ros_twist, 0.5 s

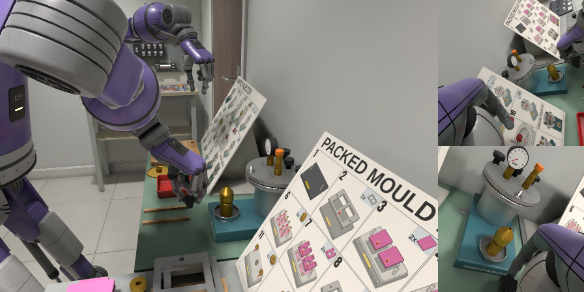R 409 -65 88, 0 0 -100, 98 -22 0, 10, tips 15 30 124, 16 66 125, 6 45 63, -10 43 56. L 414 244 266, 0 0 -100, -71 70 0, 21, tips 15 -22 124, 15 -71 125, 6 -44 75, -10 -40 66. Base. Camera 474 -617 423, 0 93 -37, 100 0 0

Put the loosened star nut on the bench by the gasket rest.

right_twist: {linear: {x: -0.032, y: -0.005, z: -0.110}, angular: {x: 0.00, y: 0.00, z: 0.21}}
right_gripper: {position: 0.000}
right_thumb: {thumb_x: 0.000, thumb_y: -0.012, thumb_z: 0.006}
right_index: {index_x: -0.002, index_y: 0.011, index_z: 0.005}
right_middle: {middle_x: 0.000, middle_y: 0.000, middle_z: 0.000}
right_ring: {ring_x: 0.000, ring_y: 0.000, ring_z: 0.000}
left_twist: {linear: {x: 0.000, y: 0.000, z: 0.000}, angular: {x: 0.00, y: 0.00, z: 0.00}}
left_gripper: {position: 0.021}
left_thumb: {thumb_x: 0.000, thumb_y: 0.000, thumb_z: 0.000}
left_index: {index_x: 0.000, index_y: 0.000, index_z: 0.000}
left_middle: {middle_x: 0.000, middle_y: 0.000, middle_z: 0.000}
left_ring: {ring_x: 0.000, ring_y: 0.000, ring_z: 0.000}
cmd_vel: {linear: {x: 0.000, y: 0.000}, angular: {z: 0.000}}
